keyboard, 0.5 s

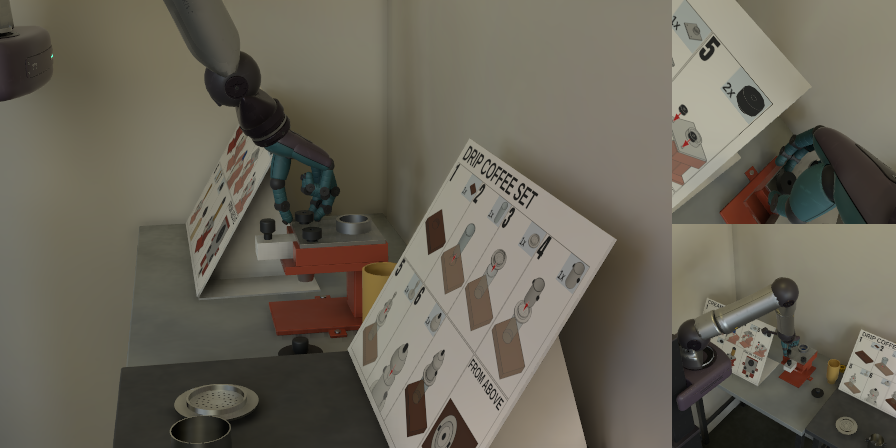R -56 403 1467, -2 100 0, 87 2 49, 30, tips 14 24 124, 24 69 125, 6 69 125, -10 41 60, -21 40 55. Base. Camera 509, 0 28 96, 100 1 0

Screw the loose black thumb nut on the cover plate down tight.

> d2 r2 s4 q50 middle 0 1 0 ring 0 0 2 little 0 -1 3
